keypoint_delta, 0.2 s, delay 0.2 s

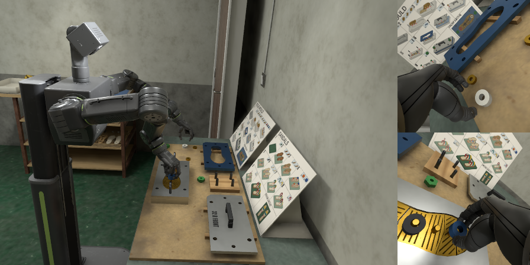R -79 631 1106, -1 100 0, 94 1 -35, 21, tips 12 21 104, 21 55 106, 5 54 105, -8 36 47, -18 35 42. L -39 652 1580, 0 100 0, -100 0 7, 38, tips 12 -14 104, 20 -65 105, 5 -65 106, -8 -34 55, -18 -33 50. Base. Camera 714, 2 36 93, 100 -6 0

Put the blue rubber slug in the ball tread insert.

R496526496525501500491499512t505538482i496476490m499483492r499501500l501499501 L500500500500500500500500500t500500500i500500500m500500500r500500500l500500500 B500500500
